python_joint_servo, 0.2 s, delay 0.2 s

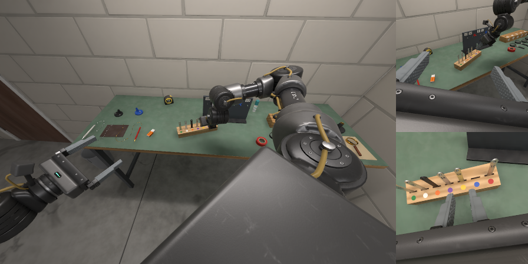R joints 84 65 -100 127 -75 -51 -7, 497 -446 122, 58 -27 -77, -42 -91 0, 26. L joints 34 23 -19 129 -62 -12 -125, 470 17 304, 29 -95 -12, -92 -25 -29, 110. Torso joints 767. Camera 111 -52 642, 51 -44 -74, -65 -76 0
right.servo_j([1.468, 1.135, -1.745, 2.208, -1.300, -0.882, -0.119])
right.gripper.move(0.026)
left.servo_j([0.598, 0.407, -0.340, 2.246, -1.077, -0.204, -2.185])
left.gripper.move(0.110)
torso.move(0.767)

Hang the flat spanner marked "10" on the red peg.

right.servo_j([1.396, 1.141, -1.721, 2.064, -1.098, -0.873, -0.358])
